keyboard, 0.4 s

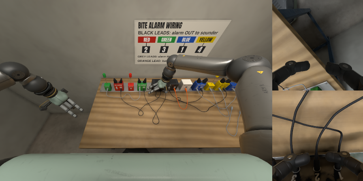R 208 618 474, -3 100 5, -100 -3 -4, 24, tips 0 -22 128, 23 102 129, 0 20 130, -23 102 129. L -425 536 297, 13 99 8, -77 5 63, 25, tips 0 22 129, 23 -103 129, 0 -20 131, -23 -102 129. Base. Head 0 52. Camera 662, 0 79 62, 100 0 0

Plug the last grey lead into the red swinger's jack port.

R> d21 r28 s20 e2
